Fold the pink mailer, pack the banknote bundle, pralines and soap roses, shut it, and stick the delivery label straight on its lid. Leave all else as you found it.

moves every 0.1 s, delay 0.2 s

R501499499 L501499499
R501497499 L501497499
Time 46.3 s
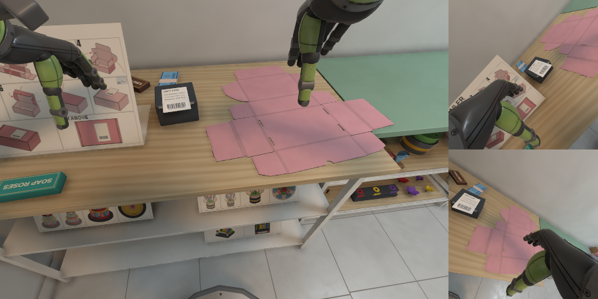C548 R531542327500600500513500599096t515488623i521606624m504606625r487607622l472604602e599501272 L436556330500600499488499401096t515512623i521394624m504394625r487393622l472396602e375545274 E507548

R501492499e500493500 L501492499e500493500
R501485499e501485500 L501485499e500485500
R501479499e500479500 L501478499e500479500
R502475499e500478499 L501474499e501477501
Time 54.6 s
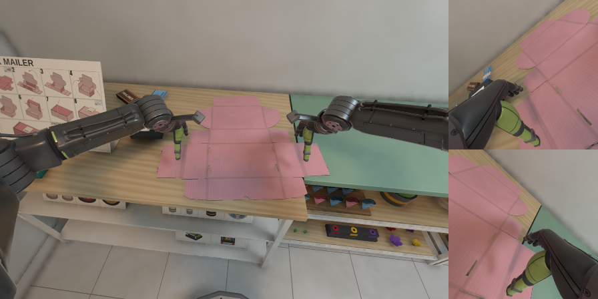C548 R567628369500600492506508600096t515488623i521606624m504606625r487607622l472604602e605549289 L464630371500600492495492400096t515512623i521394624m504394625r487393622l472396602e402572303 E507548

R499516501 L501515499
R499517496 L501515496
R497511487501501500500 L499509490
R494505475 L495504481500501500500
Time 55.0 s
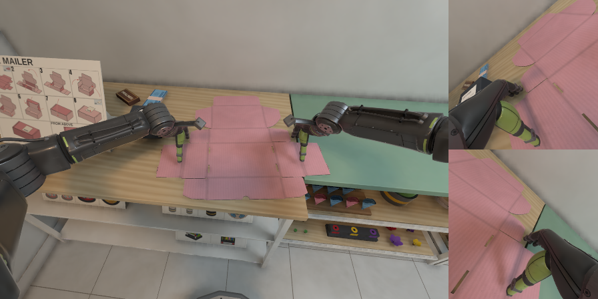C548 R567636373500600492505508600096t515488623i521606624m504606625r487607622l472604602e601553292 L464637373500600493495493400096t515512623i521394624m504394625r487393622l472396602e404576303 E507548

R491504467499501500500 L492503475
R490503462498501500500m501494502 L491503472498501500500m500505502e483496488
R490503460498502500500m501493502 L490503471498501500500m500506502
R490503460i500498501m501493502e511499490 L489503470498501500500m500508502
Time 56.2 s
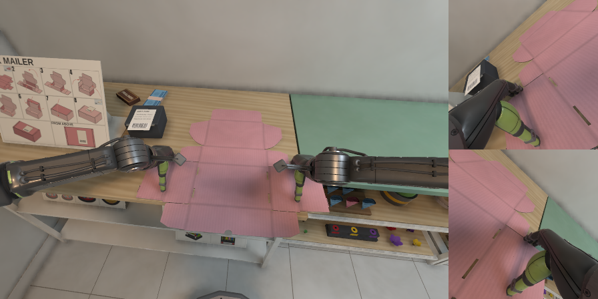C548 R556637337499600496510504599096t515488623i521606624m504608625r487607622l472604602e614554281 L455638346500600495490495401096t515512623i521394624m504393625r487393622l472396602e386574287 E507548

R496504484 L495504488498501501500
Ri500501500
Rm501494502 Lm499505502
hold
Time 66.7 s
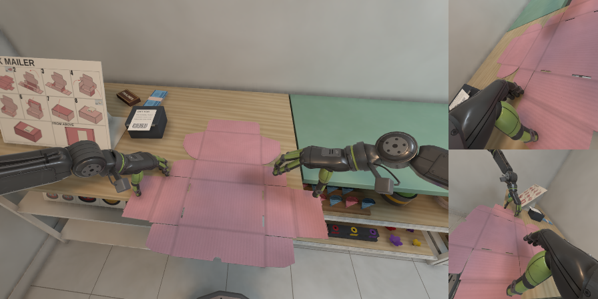C548 R549619327466594495415471544096t515488623i521606624m504606625r487607622l472604602e627564261 L444639340500600499433499426087t514505624i521403625m504403625r488403622l472403606e376560277 E507548

R488524518492509490500 Lm500504500
R490520516495507493500 Lt506482502i500502500m500502500
R494515511 Lt502487502i500504501
R498509504502500504500 Lt501483502i500507501m500503500
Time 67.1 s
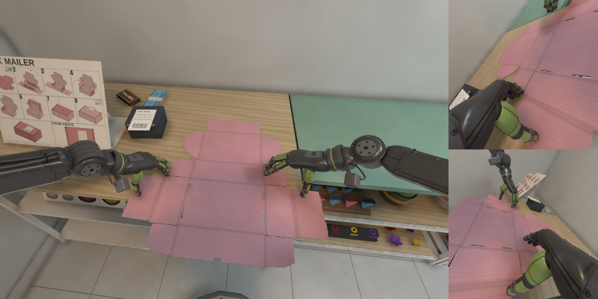C548 R545631334472595489418482554096t515488623i521606624m504606625r487607622l472604602e621565271 L444639340500600499433499426086t514505624i521404626m504403625r488403622l472403606e376560277 E507548

R501503499506496510500 Lt501481501i500508501m500504500
R503499496508493514500 Lt501481502
R503499495509493515500 Lm500502501
R503502494509493515500 Lt502484502i500505501
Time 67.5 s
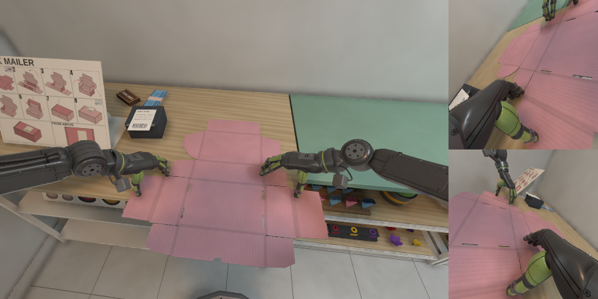C548 R544635336468594491419477553096t515488623i521606624m504606625r487607622l472604602e619571272 L445639340500600498433499425086t514506624i521405626m504405625r488403622l472403606e376560277 E507548

R503505494509492515500 Lt502488501i500504500
R501507495507494513500 Lt502490501i500503500m500499500
R499510497504497508500 Lt502492501i500502500
Rt496501500 Lt502493501
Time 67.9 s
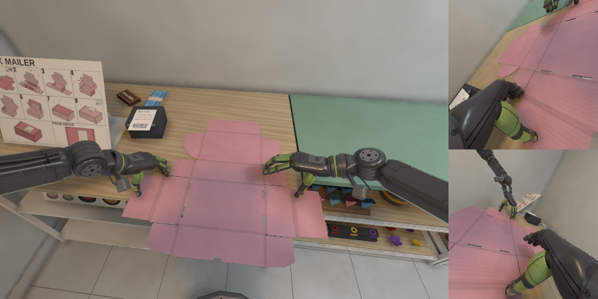C548 R545632335450586498421454540096t518487623i521606624m504606625r487607622l472604602e620580266 L445639340500600499434499425084t513505624i521405626m504406625r488403622l472403606e376560278 E507548

Rt495501500 Lt502494501i500501500
Li500501500m500499500
Rt494500499 Lt502495501
Rt494500499
Rt493500499 Lm501498500
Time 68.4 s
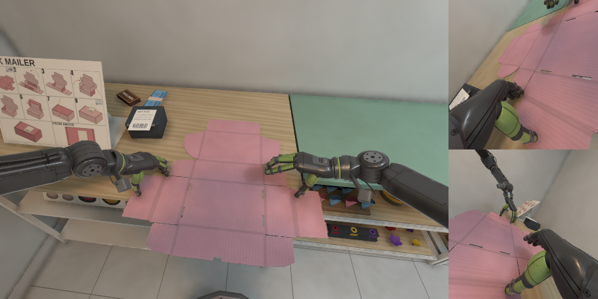C548 R545631335446584500422450537096t518488623i521606624m504606625r487607622l472604602e620582265 L445639340500600499434499425085t513505623i521405625m504406625r488403622l472403606e376560278 E507548

Rt493502499 Li500500501
Rt493503500 Lt503496501
Rt493505501
Rt491506501
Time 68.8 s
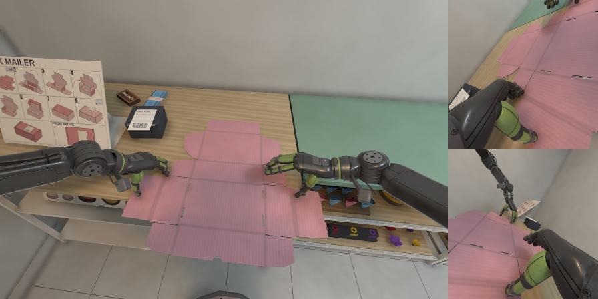C548 R545631334446584500422450537096t518488622i521606624m504606625r487607622l472604602e620582265 L445639340500600499434499425086t512505623i520404626m504405625r488403622l472403606e376560278 E507548

hold
Rt491505501 Lt503495501
Rt491504500
R495511502 L497513499t503494501
R496509504 L497511501
R496507507t490504500e493513501 L498510504
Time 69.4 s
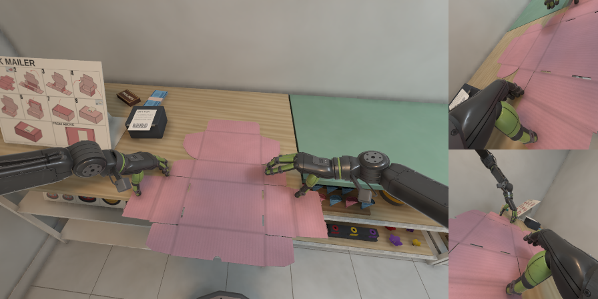C548 R545631334446584499422450538096t517489623i521606624m504606625r487607622l472604602e620581265 L445639340500600499434499425086t512505623i520405626m504404625r488403622l472403606e376560278 E507548

R496507509e491515502 L499510507t502495501
R498507509e491513503 L499509509t501493501i500501499m499500500
R499507510t490502499 L499509509t500488502i500503500m499501501r500507500l500506503
R499507510t491501499 L500509510t498493501i500499499m499498501r500501500l501502501
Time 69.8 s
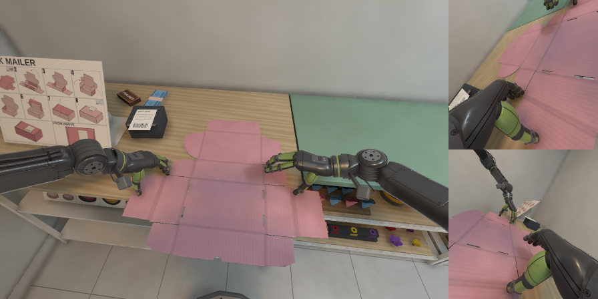C548 R545631337445584499422450537096t516492623i521606624m504606625r487607622l472604602e618583266 L445639342501600498434499425088t516508623i521405626m505406624r488403622l472403606e377561279 E507548

R499506510 L500509510t498492501i500498500m499497501r500499500
R499506509t494499499 L499509509t498491502m499494501l500497499
R499506506t495499500 L499509506t497489502m499493501l499497499
Lt497487502i501498500
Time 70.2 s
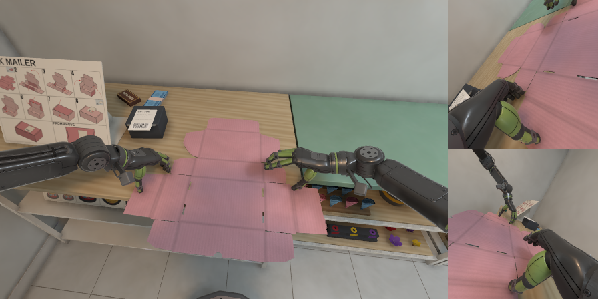C548 R545632340445583500423449537096t514495623i521606624m504606625r487607622l472604602e616585268 L445639345501600499434499425088t517509623i521406626m505408624r488405622l473406607e378561281 E507548

Rt496498499 Lt496486502m499492501
R500501502500500500500 L500501502500500500500t496484502i501497499m498492501
Lt496483502m498492501l500498499
Rt498498500 Lt498487501m499498500
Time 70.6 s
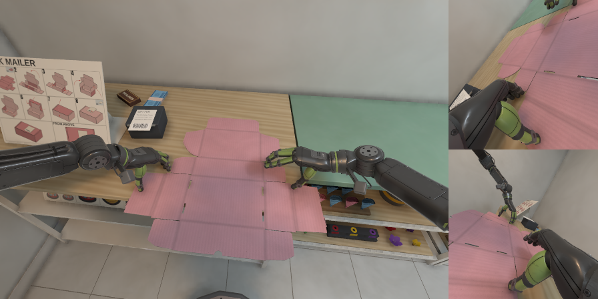C548 R546632341445583500423449537095t514496624i521606624m504606625r487607622l472604602e616585268 L445639346500600499434499425088t516508623i521405626m504406625r488404622l472405607e378561281 E507548

Rt499499500 Li500501500m501503500
Rt499499500 Lt499489501m501504500
Rt500499500 Lt500489501
R499503497t501498500 L500505498
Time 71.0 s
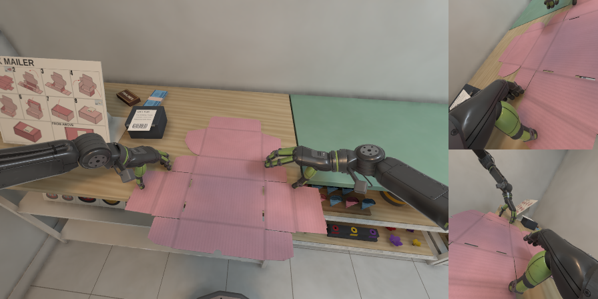C548 R546631340445584500423449537096t513495623i521606624m504606625r487607622l472604602e616585267 L445639345500600498434499425084t513502624i521403625m503402626r488404622l473405607e378561280 E507548

R498507493500499502500 L500510494501501498500t501490501
R497509493t502498499 L499513495
R497510498500499501500t504497499 L499514499t503491501
R497509502t506496500 L499514502501500498500t505492502
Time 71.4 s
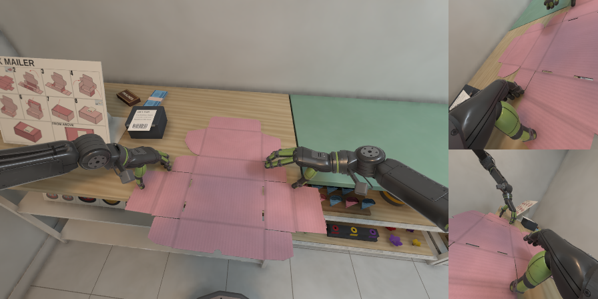C548 R546631340444583500423448537095t510496624i521606624m504606625r487607622l472604602e616585267 L445639345501600498434499425082t511501624i521404625m504404626r488404622l473405607e378561281 E507548

Rt506496500 L498513501
Rt505496500 Lt506489502
Rt505496500 Lm500499500
Lt506489502
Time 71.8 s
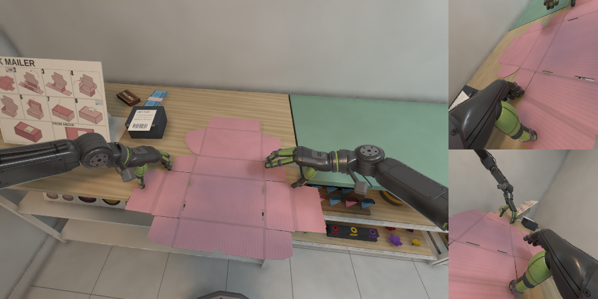C548 R546632341445583501422448536095t513496623i521606624m504606625r487607622l472604602e615585268 L445639346500600498433499425084t512503624i521405625m504405625r488404622l473405607e378561282 E507548

Rt505496500 Lt506488502i499498501m500498500
Lt506488501i499498500
Rt506496499 Lt507488501
hold
Li500498500
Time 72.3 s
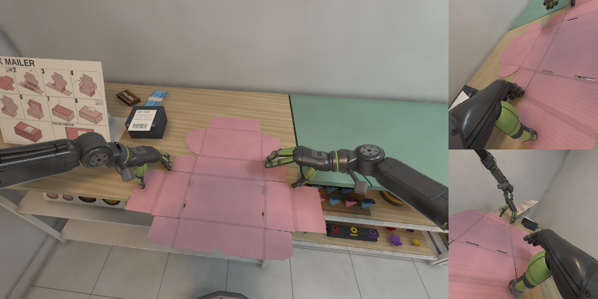C548 R546632341445584501422449536095t514496624i521606624m504606625r487607622l472604602e615585268 L445639346500600498433499426084t513503624i521405626m504404625r488404622l473404607e378561282 E507548

Rt506496500 Lt507487502i501500500m499499500
Rt505501502i500497501m500496500r500496500l500498501
R496499498t502516502i500488501m500488500r500488500l501491505 L498505497t507487502
R496488498499501502500t501514501i500488501m500488500l501492504 L498496495t508487502
R498479503498506499500t499510500i500489500m500488500r500489500l501494503 L497492487
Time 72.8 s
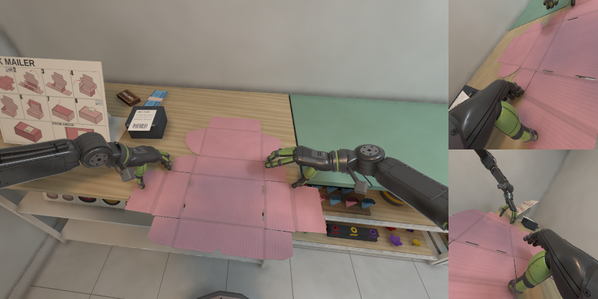C548 R546632341445584500422449536092t514497624i521604625m504604625r487605622l472603603e615585268 L445639346500600498433498426085t514503624i521404625m504403625r488404622l473404607e378561282 E507548

R503477507497511495500t499506499i500490499m500488500r500489500l500492503 L494492476502500498500t503496500m500501500
R504480508497514493500t499500499i500489500m500488500r500489500l500491503 L492495469502501499500t496507499
R505484510497515492500t500501500i500491500m500495500r500490500l500490502e509475502 L493498469t494510499
R504487511496515491500t500502500i500495500m500495500r500496500e507471506 L495504477500501500500t495509499
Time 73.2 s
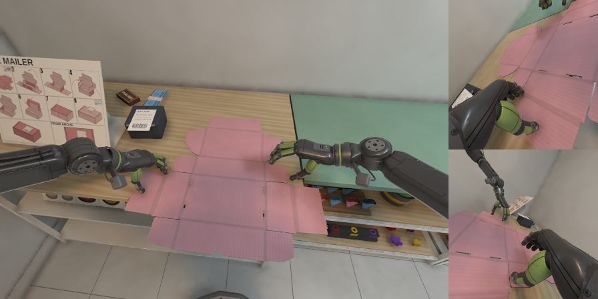C548 R546624342449586503424454546062t515511625i521587625m504588625r487589622l472592608e619581265 L443637338502600499433500426073t521492626i521404625m504403625r488404622l473404607e375559275 E507548

R504488512496515491500t500508500i500497500m500498500r500497500l500496500 L497509486t497505499
R504488512496515491500t500501500i500499500l500499500 L499513494
R504487512496515491500t500509499i500494499m500497499l500499500 L500514497
R503487512496515492500t500498500i501500500m500499500 L498515497m501499501
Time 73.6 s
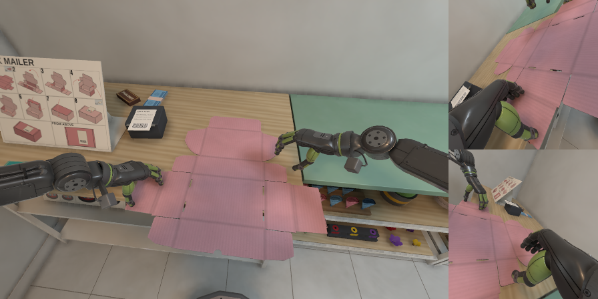C548 R549619348463593508432467565051t515515624i521580625m504582625r487582622l473583609e622569267 L442638330502600500432501427083t515502625i521404625m503404625r488404622l473404607e372558268 E507548

R502488512496515492500t500498500i500501500 L497515496
R502490514496515492500e492470515
R502491516495516492500 Lt500497501m502497502
R502493518494516493500 L496515496502500499500m502496502
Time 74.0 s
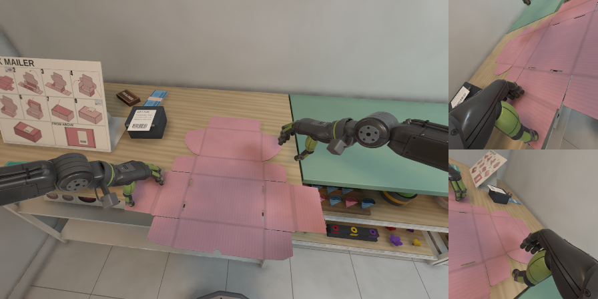C548 R551615354477597509445479581050t515515624i521580625m504581625r487582622l473583609e621555273 L442639331501600500432501426085t515504624i521404625m503406624r488404622l473404607e372559269 E507548

R502495520494516494500 L496515495506500498500t500496501
R501496521494517494500 L496515494508500498500m502495501
R501497522493517495500 L496515494509500498500t500495501m502494501
R501498523493516496500 L496515495509500498500t501495501
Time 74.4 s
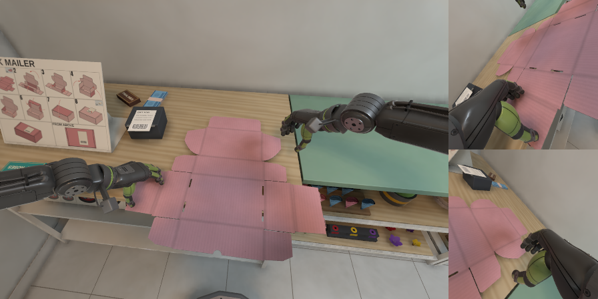C548 R553613362488599505464491593052t515514624i521580625m504581625r487582622l473583609e615548280 L442639331502600506433506426085t515505624i521404625m504406625r488404622l473404607e372559268 E507548

R501500524493516496500e475493522 L496515496509501497500t501495501m502495501
R500500524493516496500e473491521 L495516498509501497500t502495501m502495501
R500499524493516496500e471494521 L495516499509500497500
R501500524493516496500 L495516499509500498500
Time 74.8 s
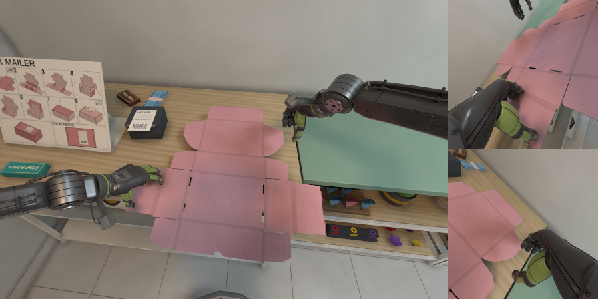C548 R554612371494600496488503599052t515514624i521580625m504581625r487582622l473583609e606545289 L442638330504598520432517428084t513503624i521404625m504404625r488404622l473404607e370559264 E507548

R501501524493515496500 L496516501509500497500t503497501
R500501517495510497500 L498515503507500497500t504499501m502500501
hold
Lt504501500m502502501
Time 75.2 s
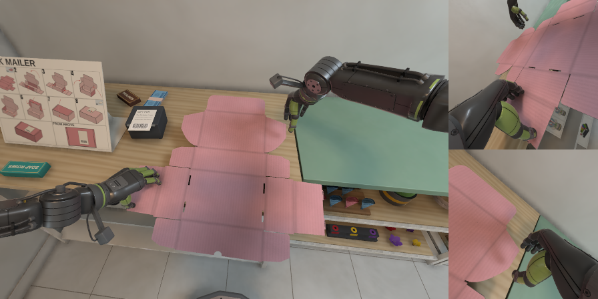C548 R555611380497599487511513598052t515514624i521580625m504581625r487582622l473583609e593544298 L441637329505595532433527431082t513499625i521404625m504400625r488404622l473404607e369559260 E507548

R500501502 Lt505502500m502503501
R500501502500500500500 Lm502504501
Lt506503500
R499501503 Lm501505501
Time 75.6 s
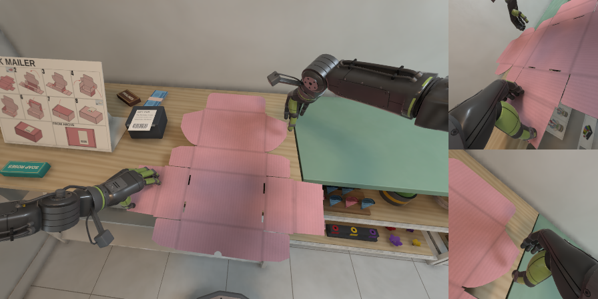C548 R555611381498599487513514598052t515514624i521580625m504581625r487582622l473583609e591544299 L441637329506594534433528432083t513500625i521404625m504400625r488404622l473404607e369559260 E507548

R498502504 Lt506503500
R498503504 Lt506503500m501505501
Lt506503500m501506502
Lt507503500
Lt507504500m501506502
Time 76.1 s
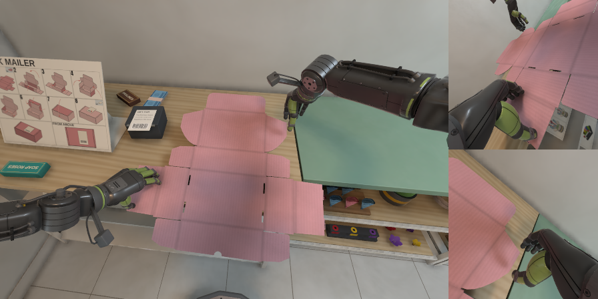C548 R555612381498599486513514598052t515514624i521580625m504581625r487582622l473583609e591545300 L441637329506594534432528432083t514501624i521404625m504402625r488404622l473404607e369559260 E507548

Lm501506501
R497504505497500500500 Lm501507501
R495509509491500500500 L498515504t508504500
R492512509488500501500
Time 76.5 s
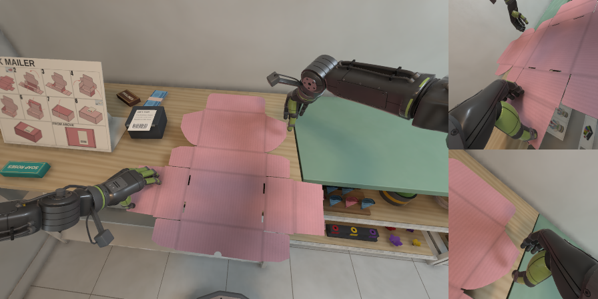C548 R555612381498599486513514598052t515514624i521580625m504581625r487582622l473583609e591545299 L441637329506594534432528432083t514501624i521404625m504402625r488404622l473404607e369559260 E507548

R490513506489500501500 L498514503
R489511502491500501500 Lm501507501
R487508499493500501500 L498513502t508504500
R487505497495500500500
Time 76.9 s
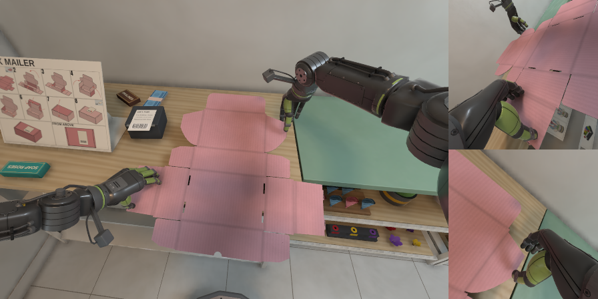C548 R552616383496596472513528595052t515514624i521580625m504581625r487582622l473583609e580550304 L441637329506594534432528432084t514502625i521404625m504403625r488404622l473404607e369559259 E507548

R487504496496500500500 L499512502
R490503496497500500500 L499512502497499499500m501508501
R495501498 L499513503494499499500t509505499
R499499499 L499513503493499500500
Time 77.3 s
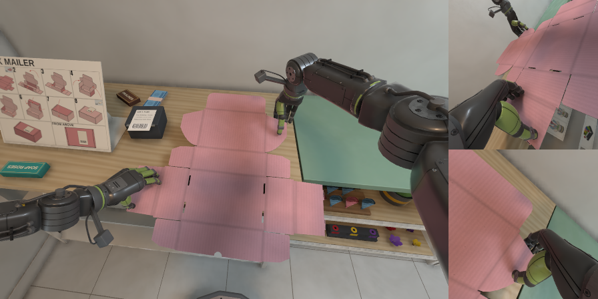C548 R547619381495593464512536592052t515514624i521580625m504581625r487582622l473583609e573553306 L441637329506594534432528432083t514502625i521404625m504403625r488404622l473404607e369559259 E507548

R500498498 L498513503492499500500
R499498498 L498513502491499500500
R499498498 L498513501491499500500
R499498497 L497513501491499500500t509502499
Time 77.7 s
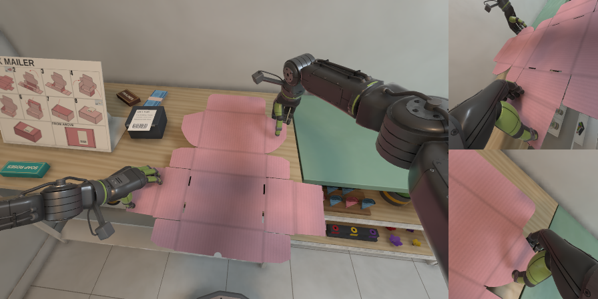C548 R546619380495593463512537592052t515514624i521581625m504581625r487582622l473583609e573553305 L442637329505597525432522430084t514503624i521404625m504405625r488404622l473404607e370559261 E507548

L497513500491499500500t509501500
R500498497 L497514499491499500500t509499500m500504502
R500498497 L497514498491499501500
R499493495i500498500 L496514498491499501500t509497501m499502502
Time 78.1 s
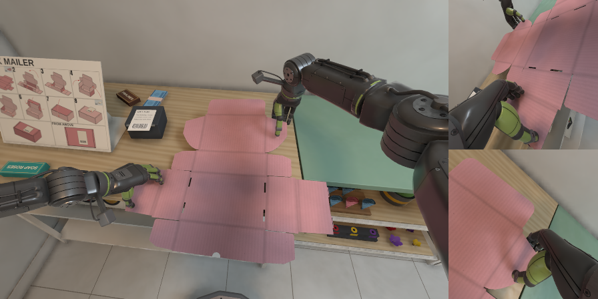C548 R546618379495593463512537592052t515514624i521581625m504581625r487582622l473583609e574552305 L442638330504599514431513428086t515506623i521404625m505407625r488404622l473404607e371559264 E507548

R498486491 L497514498491498500500t509496501m499502501
R498481488 L497514497493498500500m498501501
R499480487500498500500i500497500e514482494 Lt510494501
R499478484500495500500 Lt510493501m497499501
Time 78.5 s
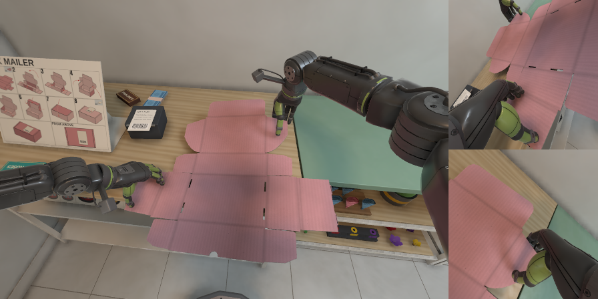C548 R545615377495593463512537592053t515514624i521582625m504581625r487582622l473583609e577549304 L442638330502600503431504428086t514507623i521404625m506407626r488404622l473404607e372559267 E507548

R499475480501491500500t500498500i501498501m500501500r500501500l500502500
R499474475501488500500t500494500i501502501m500505500r500504500l500503500 L496513497t510492502m496499501
R499474472501486500500t500495500 Lt509492502m496499501
R499475468501485501500i500501500l500503500 Lt509491502m496499501
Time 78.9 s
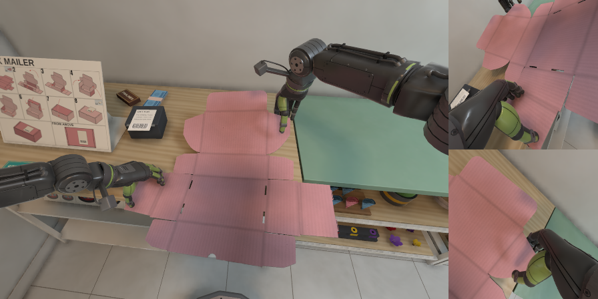C548 R545606371498593464506536593053t515514624i521582625m504581625r487582622l473583609e585542301 L442638330503600501430503428086t515506624i521404625m506406625r488404622l473404607e372559268 E507548

R498476464502485501500t500498500i500501500r500502500l500503500 Lt509490502m496498501
R498479460502484500500t500494500i500505500m500505500r500506500l501504499e527487480
R498483458501483500500i501506500l500504499e525488479 Lt509489501
R499487457501483500500l500504499e524492479 Lt509489501m497498501
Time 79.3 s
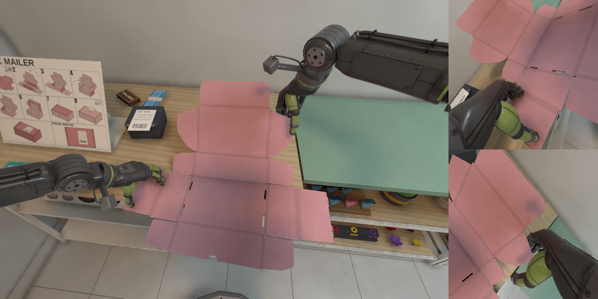C548 R545595357505594467486534593062t515509624i521586626m504585625r487585622l472588609e597535294 L442638331502600501431502428086t515506624i521404625m504406625r488404622l473404607e372559268 E507548

R499491456501484501500i501503499m500502500e524495478 Lt509488501
R499495456501484501500t500495500i501505499m500505500r500504500l500504498e524500478 Lm497498502
R499500456502483502500t500498500i500502500m500502500r500502500l500502499e524505477 Lt509488502
R500504457503483503500t500494500i500506500m500506500r500506500l500506497e524507475 Lt509488502
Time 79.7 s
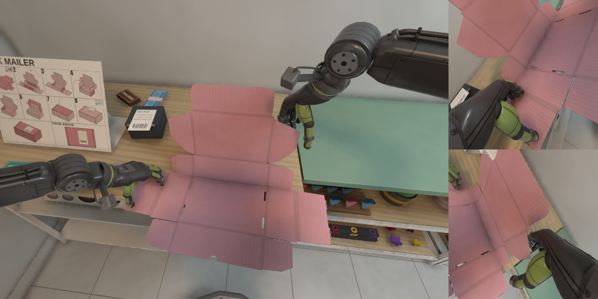C548 R545589339512595472463531588074t515503624i521593625m504590625r487591622l472592608e608531284 L442639331502600501431502428086t515505624i521404625m504404625r488404622l473404607e372559268 E507548

R501509458504484503500t500498500i501502500m500502500r500502500l499504498 Lt509487502m498499501
R502513465504485504500t500491500i501506500m500509500r500509500l499510496
R503516475503486505500i501506500l499509496
R504519488503487508500i501507498l499507497 Lt508487501m499500501
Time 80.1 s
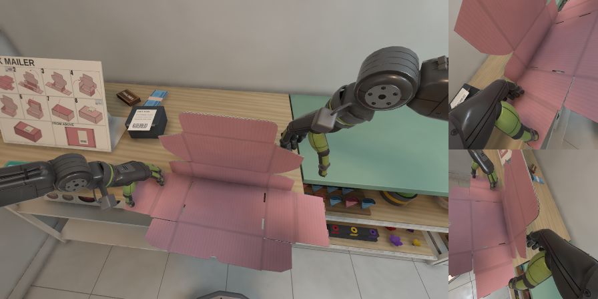C548 R545591321515597481442524578085t515498624i521600625m504596625r487596622l473593608e618534274 L442638331502600501431502428085t515504624i521404625m503404626r488404622l473404607e372559269 E507548

R506522502504488511500l499504498 Lm499500501
R507523510505489513500t501496499i501505497m500504500r500504499l500504498 Lt508487501
R507524514505490514500m500504500 Lt508486502
R505525514504490515500
